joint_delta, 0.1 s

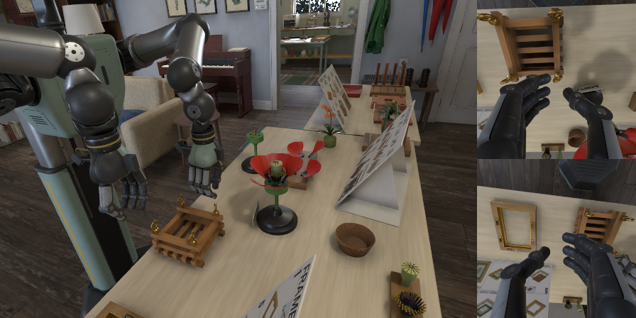R joints 132 45 -131 117 -69 20 56, 479 -267 247, 1 0 -100, -17 99 0, 20, tips 0 -20 145, 23 18 147, 0 18 146, -23 18 147. L joints 105 -2 -113 75 -70 21 71, 555 -49 175, 0 0 -100, 12 99 0, 20, tips 0 20 145, 23 -18 147, 0 -18 147, -23 -18 147. Torso joints 744. Base. Camera 919 -588 607, -39 79 -48, 91 41 -7

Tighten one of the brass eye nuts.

R465485524526514475295501t500501500i500500500m500500500r500500500 L500499503496495501771501t500500500i500500500m500499501r500500500 B500500500
